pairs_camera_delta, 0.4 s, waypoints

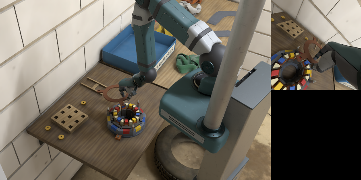R -48 34 1528, -4 72 69, -75 -48 46, 6, tips 15 32 124, 16 60 126, 7 44 63. Base. Camera 1214, 5 -73 -68

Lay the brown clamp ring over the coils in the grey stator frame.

position x=+47 y=+59 z=-45 rotation rx=-0.7 ry=-2.1 rz=-1.9 grip=-6 thumb thumb_x=+1 thumb_y=+12 thumb_z=-4 index index_x=+2 index_y=-13 index_z=-5 middle middle_x=+0 middle_y=+0 middle_z=+0 | base forward=+0 left=+0 turn_left=+0.0
